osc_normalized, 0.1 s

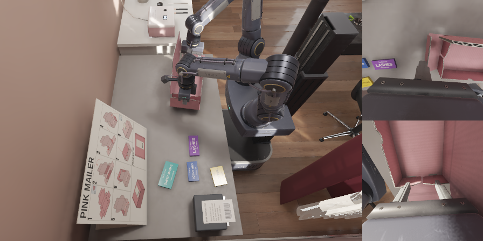R 385 -149 79, 1 0 -100, 98 -19 1, 66. L 437 146 114, 1 0 -100, -18 -98 -1, 0. Base. Camera 484 699 878, -3 -51 -86, -100 4 1

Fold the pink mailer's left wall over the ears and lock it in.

[0.000, 0.000, 0.000, 0.000, 0.000, 0.000, -0.17, -0.019, -0.069, 0.029, 0.000, 0.000, 0.000, 1.00, 0.000, 0.000, 0.000]
